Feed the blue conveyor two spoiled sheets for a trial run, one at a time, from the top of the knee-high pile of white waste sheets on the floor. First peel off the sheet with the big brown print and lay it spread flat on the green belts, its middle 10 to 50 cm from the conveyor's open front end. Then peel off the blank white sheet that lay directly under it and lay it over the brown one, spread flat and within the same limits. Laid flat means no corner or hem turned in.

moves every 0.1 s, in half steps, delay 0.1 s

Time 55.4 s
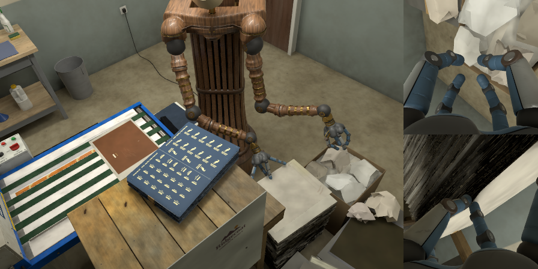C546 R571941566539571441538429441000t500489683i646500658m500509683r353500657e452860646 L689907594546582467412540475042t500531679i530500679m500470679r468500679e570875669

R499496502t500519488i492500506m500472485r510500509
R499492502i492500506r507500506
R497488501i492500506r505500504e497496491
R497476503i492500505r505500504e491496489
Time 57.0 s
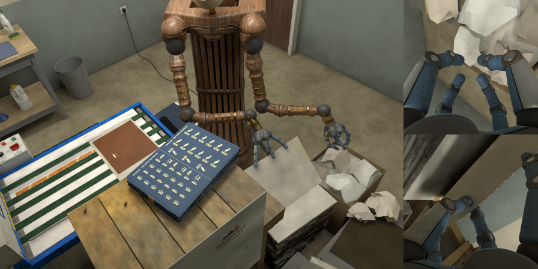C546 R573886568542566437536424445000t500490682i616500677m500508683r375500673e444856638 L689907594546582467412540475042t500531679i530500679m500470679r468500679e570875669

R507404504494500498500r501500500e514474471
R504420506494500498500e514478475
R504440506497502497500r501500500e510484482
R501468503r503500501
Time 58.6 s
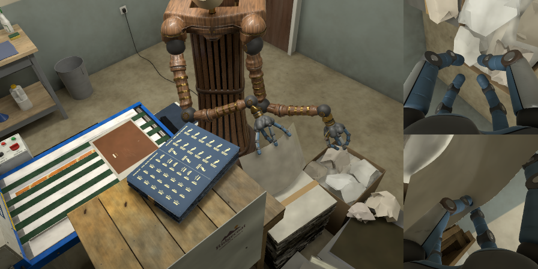C546 R575862569543562434533421448000t500490682i615500677m500508683r385500677e447850631 L689907594546582467412540475042t500531679i530500679m500470679r468500679e570875669

hold
hold
hold
hold
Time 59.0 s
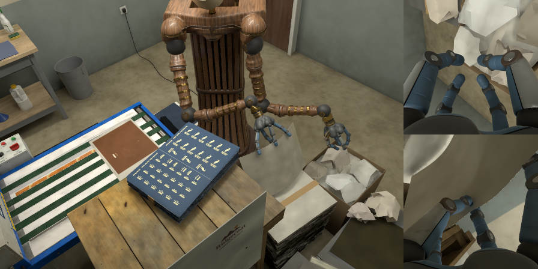C546 R575862569543562434533421448000t500490682i615500677m500508683r385500677e447850631 L689907594546582467412540475042t500531679i530500679m500470679r468500679e570875669

hold
hold
hold
hold
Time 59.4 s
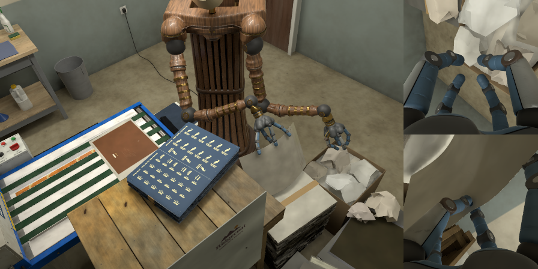C546 R575862569543562434533421448000t500490682i615500677m500508683r385500677e447850631 L689907594546582467412540475042t500531679i530500679m500470679r468500679e570875669

hold
hold
hold
hold
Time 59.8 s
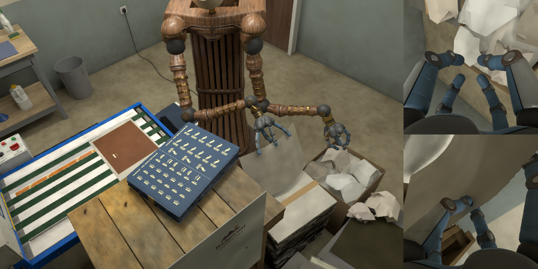C546 R575862569543562434533421448000t500490682i615500677m500508683r385500677e447850631 L689907594546582467412540475042t500531679i530500679m500470679r468500679e570875669

hold
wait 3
R497496501 L499494502
R497488501e501488498 L499486502e501488496
R499478502e503478499 L499478502e501478498
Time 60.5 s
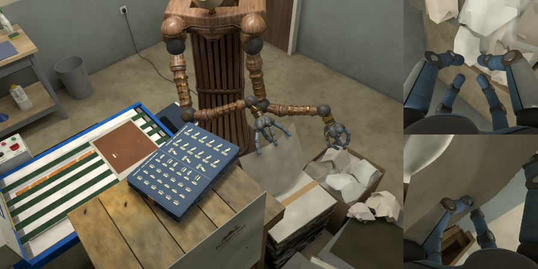C546 R575862569543562434533421448000t500490682i615500677m500508683r385500677e446850631 L689907594546582467412540475042t500531679i530500679m500470679r468500679e570875669

R499470504e503470499 L497472501e501470498
R499466504e503466499 L497466501e501466498
R497458501e503460499 L497456501e501460496
R497452501e503456497 L499450502e504458495
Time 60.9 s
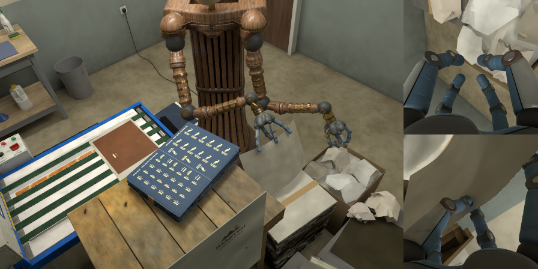C546 R575855569543562434533421448000t500490682i615500677m500508683r385500677e446844631 L689900594546582467412540475042t500531679i530500679m500470679r468500679e570870669

R497448503e504454495 L499446502e504458495
R499452502e503456497 L499452502e503458497
R499456502e503456499 L499456502e501458496
R497458501e503458499 L499458502e501458496
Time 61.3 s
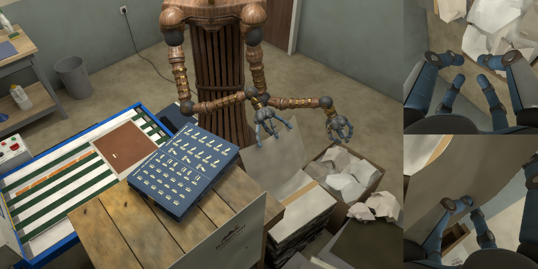C546 R575845569543562434533421448000t500490682i615500677m500508683r385500677e447835630 L689889594546582467412540475042t500531679i530500679m500470679r468500679e570860668

R497456501e503458499 L497456501e501458496
R497456501e503458499 L497456501e501458498
R499458504e503458499 L497458501e501458498
R499458504e503458499 L499458502e501458496
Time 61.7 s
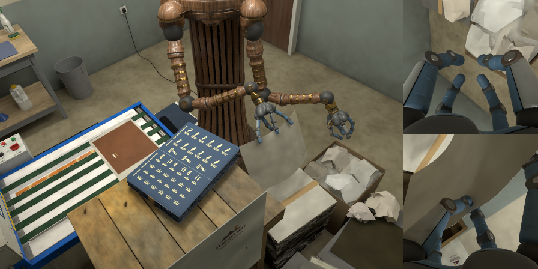C546 R575835569543562434533421448000t500490682i615500677m500508683r385500677e447826630 L689880594546582467412540475042t500531679i530500679m500470679r468500679e570851668

R497458501e503458499 L499458502e501458496
R497456501e501458498 L499456502e503458497
R497458503e503458499 L497456501e503458499
R497458503e503458499 L497458501e501458498
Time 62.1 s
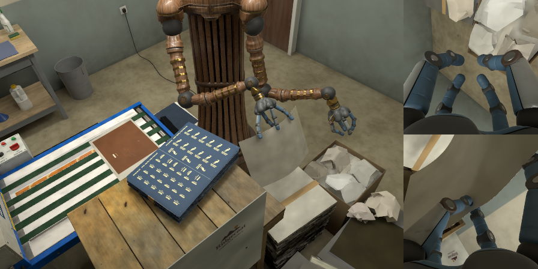C546 R575826569543562434533421448000t500490682i615500677m500508683r385500677e447817630 L689871594546582467412540475042t500531679i530500679m500470679r468500679e570842668

R497456501e503458499 L499456502e501458496
R499458502e503458499 L499458502e501458496
R499458504e503456499 L499456504e501458496
R499456504e503456499 L497454503e501458498
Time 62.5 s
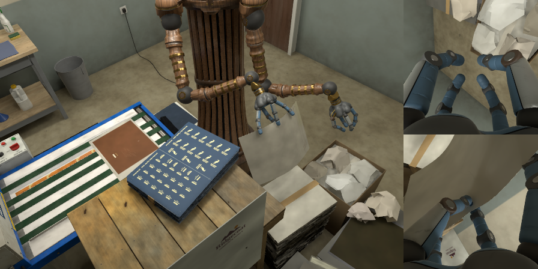C546 R575817569543562434533421448000t500490682i615500677m500508683r385500677e447808630 L689862594546582467412540475042t500531679i530500679m500470679r468500679e570833668

R497456501e503456499 L497456501e501458498
R497458501e503458499 L499458502e501458496
R497458503e503458499 L499458502e501458496
R499456504e503456499 L497456501e501458496
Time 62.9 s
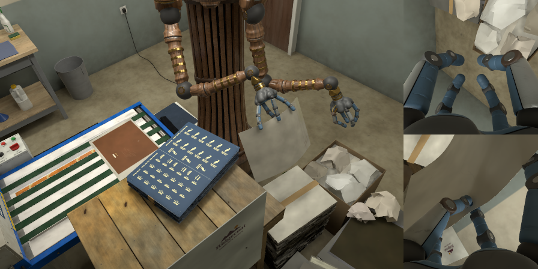C546 R575808569543562434533421448000t500490682i615500677m500508683r385500677e447798630 L689853594546582467412540475042t500531679i530500679m500470679r468500679e570824668

R497456503e503456499 L497456501e501458498
R497454501e503456497 L499454504e503458497
R497456501e503458497 L499456504e501458496
R499458504e503458499 L497458501e501458496
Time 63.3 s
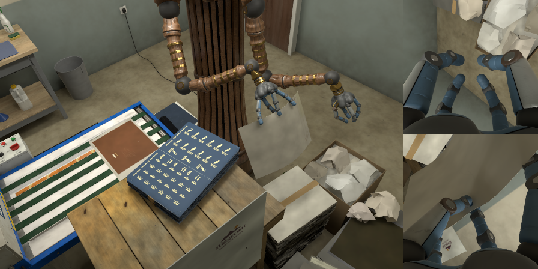C546 R575799569543562434533421448000t500490682i615500677m500508683r385500677e447789630 L689844594546582467412540475042t500531679i530500679m500470679r468500679e570815669

R499458504e503458499 L497458501e501458496
R497460503e503458499 L499458502e501458496
R497464501e500460500 L499464502e501458498
R497472501e499464502 L499472502e500462500
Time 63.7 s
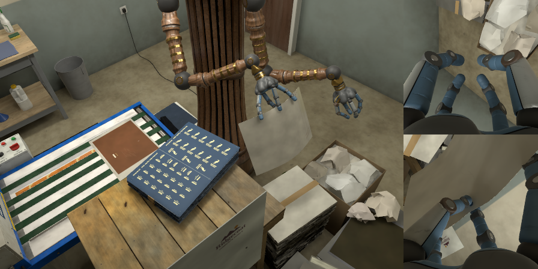C546 R575790569543562434533421448000t500490682i615500677m500508683r385500677e447780630 L689835594546582467412540475042t500531679i530500679m500470679r468500679e570806669

R499482504e502476501 L497480503e500476500
R499490504e503488499 L497488503e501490498
hold
hold
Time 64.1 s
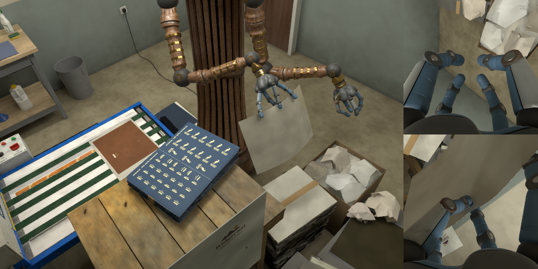C546 R575787569543562434533421448000t500490682i615500677m500508683r385500677e446775631 L689832594546583467412540475042t500531679i530500679m500470679r468500679e570800669

hold
hold
hold
hold
hold
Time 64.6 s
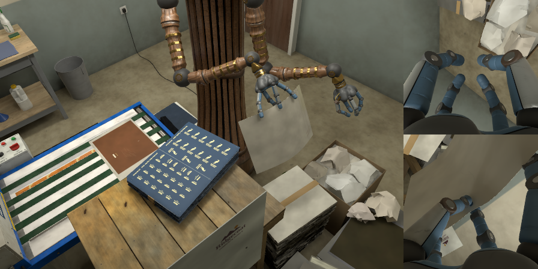C546 R575787569543562434533421448000t500490682i615500677m500508683r385500677e446775631 L689832594546582467412540475042t500531679i530500679m500470679r468500679e570800669

R497492503
R492468506500496500500
R486438510498494499500
R484406511498492499500e496470467
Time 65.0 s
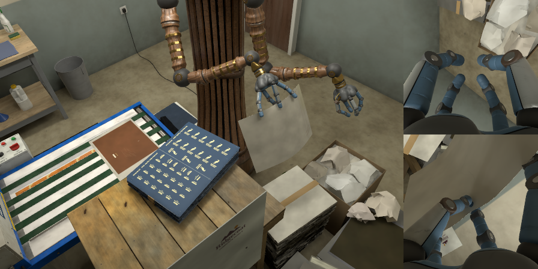C546 R575785569544562434534421449000t500490682i615500677m500508683r385500677e446775630 L689832594546583467412540475042t500531679i530500679m500470679r468500679e570800669

R485384514499490497500e500458456
R482372515499490497500e502452454
R480370517497490497500e504450455
R477370513495490496500e502446454
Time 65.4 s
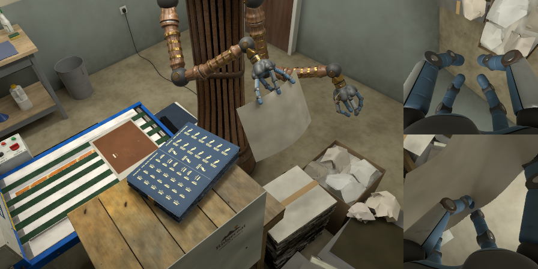C546 R571762572549560437536420452000t500490682i615500677m500507683r385500677e445767623 L689832594546582467412540475042t500531679i530500679m500470679r468500679e570800669

R472372510495492496500e500446456
R459374503495494496500e495446458
R444382497495498496500e485450462
R423398483497502495500e468460470
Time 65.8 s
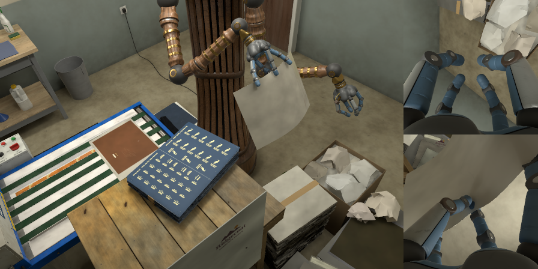C546 R565734574554557438537418457000t500490682i615500677m500507683r385500677e444756613 L689832594546582467412540475042t500531679i530500679m500470679r468500679e570800669

R406416473497504497500e452472478
R392438465497508497500e439486488
R385456458497512497500e432498497
R381472453497514497500e429506506
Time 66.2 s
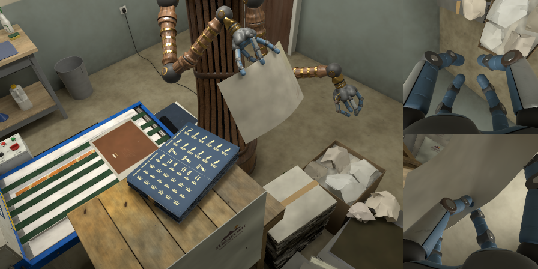C546 R546716568554553435534415459000t500489682i615500677m500507683r385500677e434750609 L689832594546583467412540475042t500531679i530500679m500470679r468500679e570800669

R381482453496516499500e428512514
R380488455498518499500e431516519
R380496457498518499500e431518524
R377500458498518499500
